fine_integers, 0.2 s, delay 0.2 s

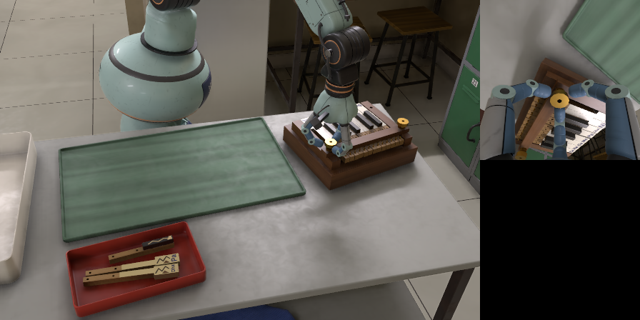R 375 -436 92, 0 0 -100, -44 90 0, 31, tips 0 -23 133, 20 11 133, -21 11 133. Base. Camera 192 -1398 818, -2 78 -63, 100 4 1
37531,-43579,9205,-7048,30611,39,3085,0,-2343,13276,2041,1132,13288,-2063,1128,13290,0,0,0

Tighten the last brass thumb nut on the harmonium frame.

37507,-43586,9200,-6692,30688,38,1957,0,-1743,13276,1541,932,13288,-1563,928,13290,0,21,-1
